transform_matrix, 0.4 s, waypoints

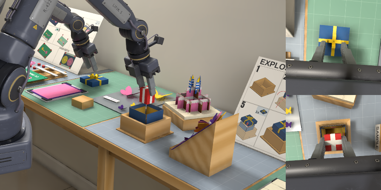R 570 -78 151, 35 8 -93, 24 -97 0, 36. L 621 459 76, 41 9 -91, 22 -98 0, 36. Camera -176 -1228 613, 51 80 -33, 85 -52 6
right matrix: 0.908 0.237 0.347 0.570 0.222 -0.972 0.082 -0.078 0.356 0.002 -0.934 0.151; gripper: 0.036
left matrix: 0.883 0.220 0.415 0.621 0.200 -0.975 0.093 0.459 0.425 0.001 -0.905 0.076; gripper: 0.036

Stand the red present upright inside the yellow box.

right matrix: 0.907 0.241 0.345 0.570 0.226 -0.971 0.082 -0.078 0.355 0.004 -0.935 0.101; gripper: 0.034
left matrix: 0.884 0.220 0.412 0.625 0.201 -0.975 0.091 0.459 0.422 0.003 -0.906 0.059; gripper: 0.076
